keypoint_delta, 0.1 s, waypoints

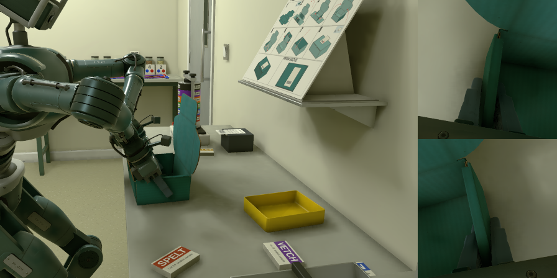R -109 429 1034, 53 84 14, 24 1 -97, 10. L -162 428 1252, 53 84 14, 24 0 -97, 16. Base. Camera 464, 1 26 97, 100 -2 0

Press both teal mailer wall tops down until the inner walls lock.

R499498502501497515511495477 L500499500507498488501498512 B501500500
